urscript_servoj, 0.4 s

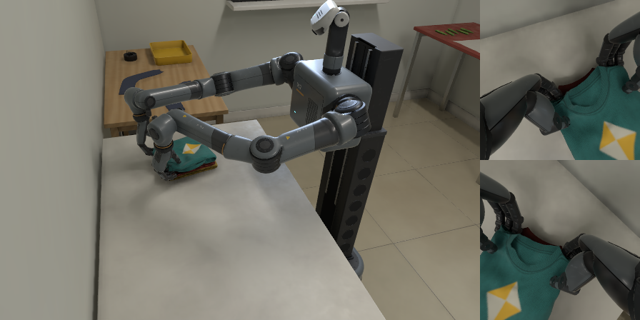R joints 66 33 -43 54 73 -100 22, 640 -197 846, -69 7 -72, 72 15 -68, 29, tips 17 23 123, 26 71 125, 6 65 123, -14 68 121. L joints 73 19 -58 63 78 -87 73, 612 -65 846, -59 -36 -72, -73 -14 67, 28, tips 17 -23 123, 26 -71 124, 6 -64 122, -14 -66 121. Torso joints 556. Base. Camera 739 1066 1671, -26 -77 -58, -95 31 2
servoj([1.1447, 0.5842, -0.7508, 0.9380, 1.2826, -1.7420, 0.3893]) # right
rq_move(179) # right
set_thumb([0.017, 0.023, 0.123]) # right
set_index([0.026, 0.071, 0.125]) # right
set_middle([0.006, 0.065, 0.123]) # right
set_ring([-0.014, 0.068, 0.121]) # right
servoj([1.2740, 0.3313, -1.0045, 1.0985, 1.3659, -1.5202, 1.2778]) # left
rq_move(180) # left
set_thumb([0.017, -0.023, 0.123]) # left
set_index([0.026, -0.071, 0.124]) # left
set_middle([0.006, -0.064, 0.122]) # left
set_ring([-0.014, -0.066, 0.121]) # left
set_torso([0.556])
set_base([0.000, 0.000, 0.0000])

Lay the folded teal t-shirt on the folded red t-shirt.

servoj([1.1491, 0.5834, -0.7468, 0.9314, 1.2846, -1.7390, 0.3840]) # right
rq_move(161) # right
set_thumb([0.017, 0.022, 0.123]) # right
set_middle([0.006, 0.078, 0.124]) # right
set_ring([-0.015, 0.071, 0.121]) # right
servoj([1.2788, 0.3295, -1.0026, 1.0892, 1.3660, -1.5208, 1.2713]) # left
rq_move(159) # left
set_index([0.026, -0.071, 0.125]) # left
set_middle([0.006, -0.080, 0.125]) # left
set_ring([-0.015, -0.071, 0.121]) # left
set_base([0.000, 0.000, 0.0007])
